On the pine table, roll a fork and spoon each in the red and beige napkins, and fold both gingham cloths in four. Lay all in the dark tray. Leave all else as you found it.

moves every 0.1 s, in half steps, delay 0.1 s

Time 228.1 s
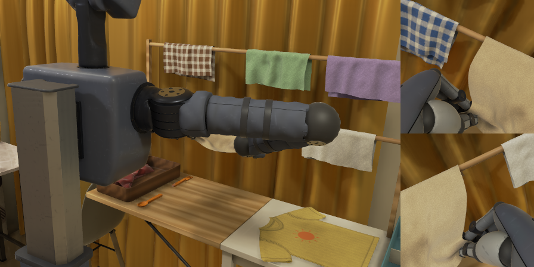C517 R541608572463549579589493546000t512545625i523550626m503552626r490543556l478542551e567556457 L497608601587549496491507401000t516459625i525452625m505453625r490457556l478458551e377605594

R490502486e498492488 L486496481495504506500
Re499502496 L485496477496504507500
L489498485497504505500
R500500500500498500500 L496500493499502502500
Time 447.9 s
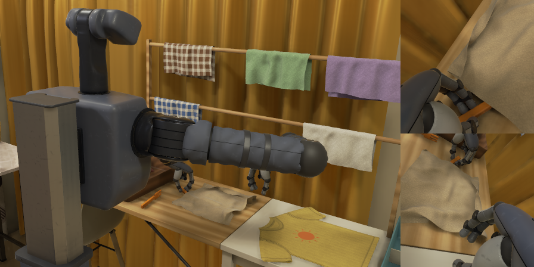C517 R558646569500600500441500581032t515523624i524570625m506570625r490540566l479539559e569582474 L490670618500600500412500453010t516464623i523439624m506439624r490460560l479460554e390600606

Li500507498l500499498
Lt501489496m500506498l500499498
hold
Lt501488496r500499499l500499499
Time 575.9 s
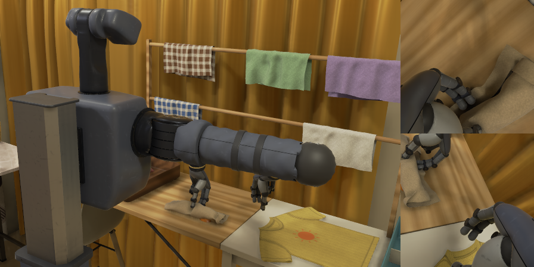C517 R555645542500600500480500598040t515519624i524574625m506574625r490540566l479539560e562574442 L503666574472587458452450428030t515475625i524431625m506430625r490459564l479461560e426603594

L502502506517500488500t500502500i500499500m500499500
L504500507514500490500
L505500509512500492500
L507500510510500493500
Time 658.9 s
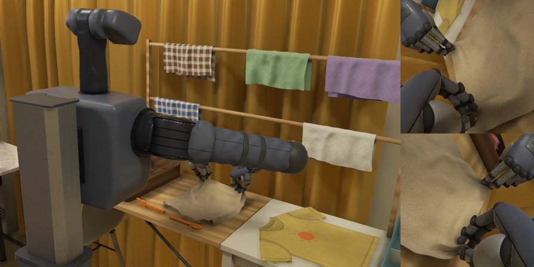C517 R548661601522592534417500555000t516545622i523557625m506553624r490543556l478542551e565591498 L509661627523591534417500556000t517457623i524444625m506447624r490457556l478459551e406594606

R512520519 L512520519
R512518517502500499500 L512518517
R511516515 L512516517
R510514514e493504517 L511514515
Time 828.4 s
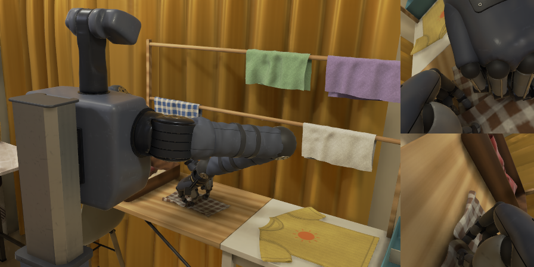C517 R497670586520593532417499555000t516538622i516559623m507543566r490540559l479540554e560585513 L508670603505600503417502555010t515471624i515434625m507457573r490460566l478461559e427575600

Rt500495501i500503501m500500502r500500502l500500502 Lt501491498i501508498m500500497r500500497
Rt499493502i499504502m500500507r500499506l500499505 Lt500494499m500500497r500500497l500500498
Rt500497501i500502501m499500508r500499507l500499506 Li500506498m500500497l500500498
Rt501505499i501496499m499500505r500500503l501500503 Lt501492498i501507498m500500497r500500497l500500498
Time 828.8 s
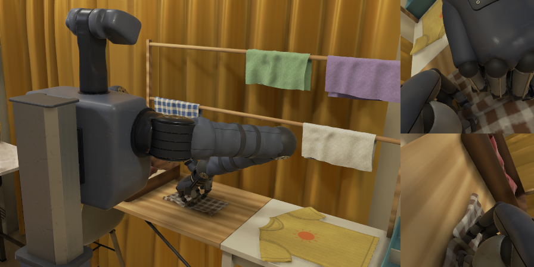C517 R497670586520593532417498555002t515535623i516561624m507543568r490540561l478540555e560585513 L508670603505600503417503555000t516461622i517444623m507457568r490460562l479460556e427575600

Rt502513496i502489496m500500498r500501498l501501498 Lt501493498i501507498m500500497l500499498
Rt501511497i501491497r500500497 Lt501495499i501504499m500500497r500499497l500499498
Rt501509497i501492497r500500497 Lt501492498i501508498m500499498l500499498
Rt501507498i501494498m500500497r500500497l500500498 Lt501491497i501508497r500499498l500499498
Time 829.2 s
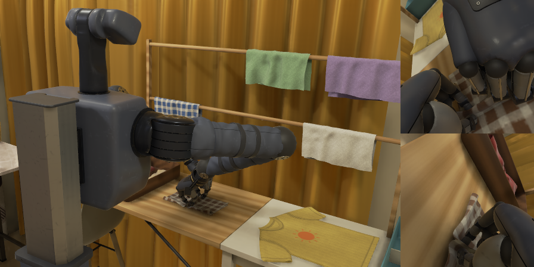C517 R497670586520593532417498555000t515540622i517557623m506544570r490540563l479540556e560585513 L508670603505600503417503555000t515460622i517444623m507457565r490460559l478459553e427575600

Ri501493498m500500497l500500498 Li501509497m500499499r500499498
Rt501508498m500500497r500500497l500500498 Lt501490497i501510497m500499499
Rt501509497i501491497m500500497r500501497l500501498 Lr500499499
Rm500500497l500501498 Lr499498499
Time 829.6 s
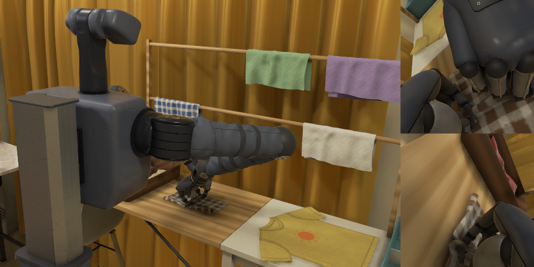C517 R497670586520593532417498555000t515540622i516557624m507544567r490540560l479540554e560585513 L508670603505600503417503555000t515460623i517444624m507456563r490458556l478458551e427575600

Rt501509497l500501498 Lt502489496i502511496
Ri502490497m500501498r499501498 Lt502488496
hold
Rr499501499
Rt501510496r500502499
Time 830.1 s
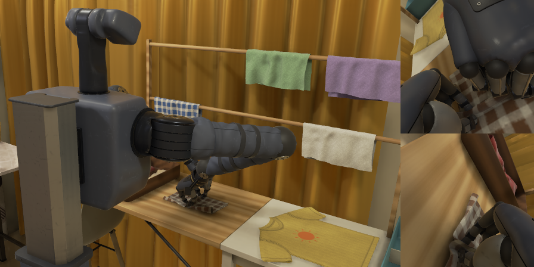C517 R497670586520593532417498555000t515540622i517556624m507545563r490542556l478541551e560585513 L508670603505600503417503555000t515460623i517444624m507455563r490457556l478458551e427575600

Ri501490496
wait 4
R502500499 L500500500
R502496499 L500498500
R502492501 L502494499e497502503
R501486502 L502486499501500502500e495498504
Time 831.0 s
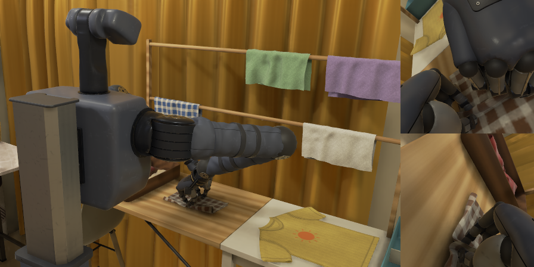C517 R497670586520593532417499556000t515540622i516556624m507545563r490543556l478541551e560585513 L508669603505600503417503555000t515460623i517444624m507455563r490457556l478458551e427575600

R498482501 L498482501e491492505
R498480499499500498500 L499480502e493488506
R500482500 L500482500502500501500e497490503
R500482500 L501482498
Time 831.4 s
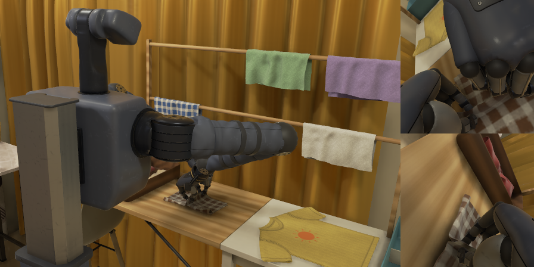C517 R497666586521593532417499556000t515540622i516556624m507545563r490543556l478541551e561582513 L508666603504600503417501555000t515460623i517444624m507455563r490457556l478458551e426573601

R499484498498500501500 L500484500
R500484500 L500484500
R498488501 L500490500e497500503
R499492502499500498500 L500494500501500502500e495506504
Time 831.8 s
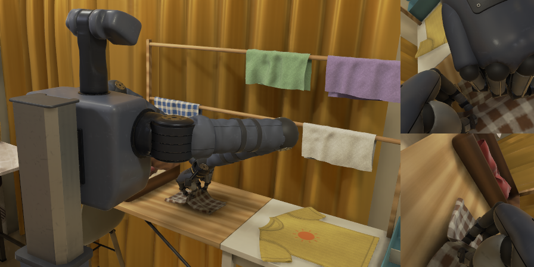C517 R497662586520593531417500556000t515540622i516556624m507545563r490543556l478541551e561579513 L508662603504600504417501556000t515460623i517444624m507455563r490457556l478458551e425570601

Le496502501
L500498500
hold
hold
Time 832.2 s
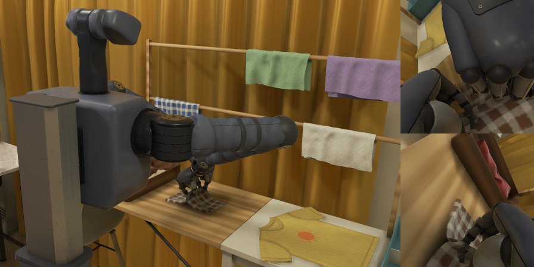C517 R497662587521593531417500555000t515540622i516556624m507545563r490543556l478541551e561578514 L508661603503600505417500555000t515460623i517444624m507455563r490457556l478458551e424571602

hold
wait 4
R499496498 L500498500
R499494498 L498496501
R500490500 L498490499e491500505
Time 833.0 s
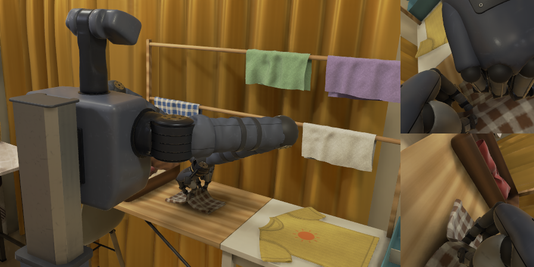C517 R497661586521593531417500556000t515540622i516556624m507545563r490543556l478541551e561578514 L508661603503600505417500555000t515460623i517444624m507455563r490457556l478458551e424571602

R500486500e501482502 L500484500e487500506
R500480500e499480502 L500482500
R498478501e502480499 L499480498
R500476500 L499474498
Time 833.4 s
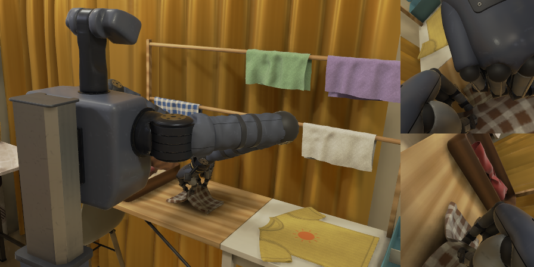C517 R497658587521593531417500555000t515540622i516556624m507545563r490543556l478541551e561574514 L508658603503600505417500555000t515460623i517444624m507455563r490457556l478458551e422570603

R500472500 L500470500e487492506
R500470500 L500470500e487494506
R500470500 L500472500e491496505
R500468500 L501468502
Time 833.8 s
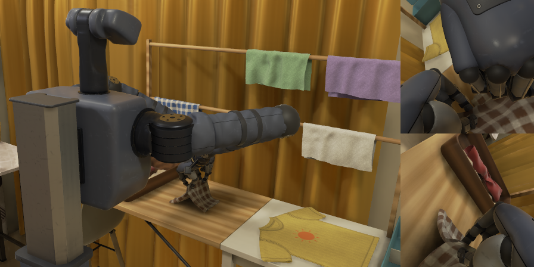C517 R497652587521593531417500556000t515540622i516556624m507545563r490543556l478541551e561569513 L508652603503600505417500556000t515460623i517444624m507455563r490457556l478458551e420567603

R500468500 L500468500
R499470498 L499468498
R499470498 L499468498
R498470501 L500470500
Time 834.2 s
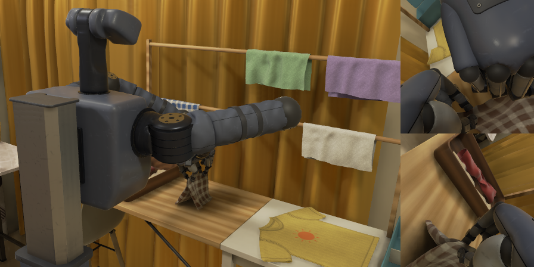C517 R497645586521593531417500556000t515540622i516556624m507545563r490543556l478541551e561564512 L508645603503600505417500556000t515460623i517444624m507455563r490457556l478458551e418563604

R498472501 L500472500
R500474500e497472497 L500474500
R500476500e497474497 L500476500
R498480501e499484496 L500480500
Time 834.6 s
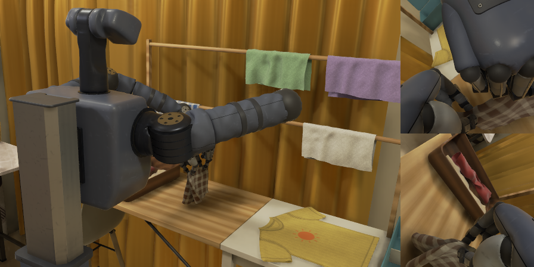C517 R497639586521593531417500556000t515540622i516556624m507545563r490543556l478541551e560558511 L508638603503600505417500555000t515460623i517444624m507455563r490457556l478458551e418559603

R500484500e496486499 L500484500
R500488500e498488499 L500490500
R500494500e499494498 L500494500
R500498500e501496498
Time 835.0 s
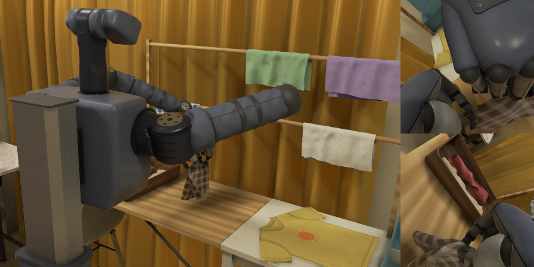C517 R497635587521593531417500555000t515540622i516556624m507545563r490543556l478541551e560555511 L508636603503600505417500555000t515460623i517444624m507455563r490457556l478458551e417557603

Re500498500
hold
L498500501
hold
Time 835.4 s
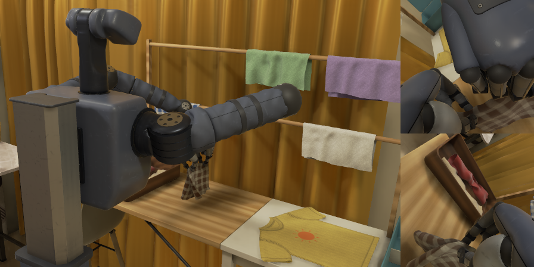C517 R497635587521593531417500556000t515540622i516556624m507545563r490543556l478541551e560554511 L508635603503600505417500555000t515460623i517444624m507455563r490457556l478458551e417557603

hold
hold
hold
hold
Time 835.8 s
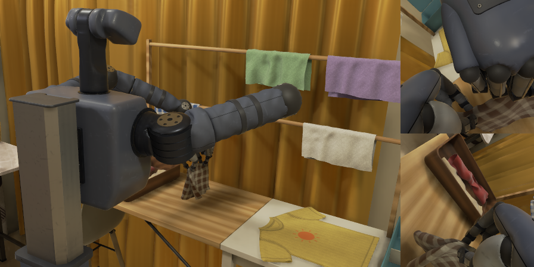C517 R497635587521593531417500556000t515540622i516556624m507545563r490543556l478541551e560554511 L508635603503600505417500555000t515460623i517444624m507455563r490457556l478458551e417557603

R494496502 L494496502
R487492506501500502500 L487492506
R476486511 L476486511e476498509
R465482515502500501500 L467482514501500502500e464496511
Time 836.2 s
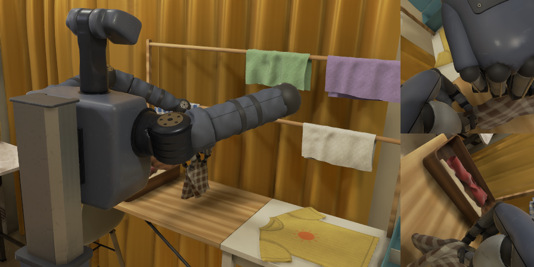C517 R495634587520593531417500556000t515540622i516556624m507545563r490543556l478541551e559554512 L506634604503600505417500555000t515460623i517444624m507455563r490457556l478458551e416556604

R456476520502500501500 L458478519501500504500e459490510
R452476521501500502500 L453474523e459482508
R451476523503500503500 L449476524501500504500
R449478524503500503500 L448478522503500503500
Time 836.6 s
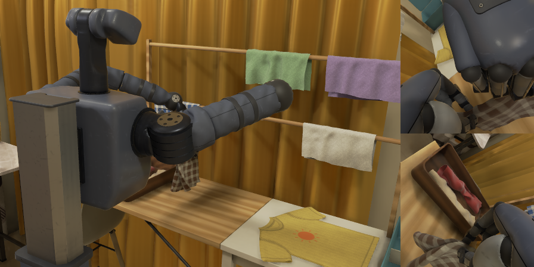C517 R485629592519593532417498556000t515540622i516556624m507545563r490543556l478541551e555553518 L497629609501600506417498555000t515460623i517444624m507455563r490457556l478458551e407554606

R448480522503500503500 L450480521
R450484521503500503500 L450484521501500504500
R452488521503500503500e472498533 L452488521
R453490518501500504500 L455492518501500504500
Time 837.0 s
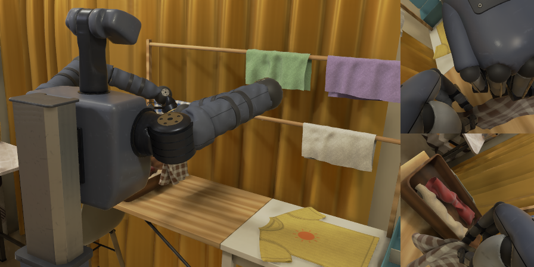C517 R474625597517593534417495556000t515540622i516556624m507545563r490543556l478541551e550553526 L485625614499600507417495555000t515460623i517444624m507455563r490457556l478458551e397550607

R455492518501500504500 L455492518503500503500
R455494516503500503500 L453492518503500503500
R453494516503500503500 L451494517502500506500
R451492517503500503500 L451494517
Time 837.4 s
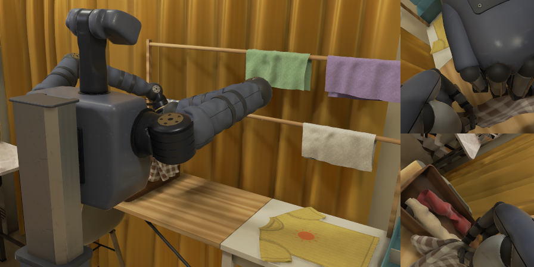C517 R464624601515592535417492556000t515540622i516556624m507545563r490543556l478541551e544554533 L475623618497600509417492555000t515460623i517444624m507455563r490457556l478458551e388548607

R449494518503500503500 L451494517501500504500
R449494518504500505500 L449494518504500505500
R451494519504500505500 L451494517
R451496519503500503500e466504527 L451496517503500503500
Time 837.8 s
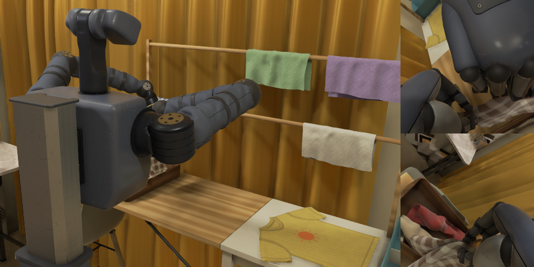C517 R452622605512592537418488556000t515540622i516556624m507545563r490543556l478541551e537556540 L463622622493599511417489555000t515460623i517444624m507455563r490457556l478458551e380546606

R451498519503500503500 L451496519504502505500e463504496
R451498519504498505500 L452496521502500506500e464512498
R452498521504498505500 L452500521502500506500e468510497
R454498522504500505500 L454500522504500505500
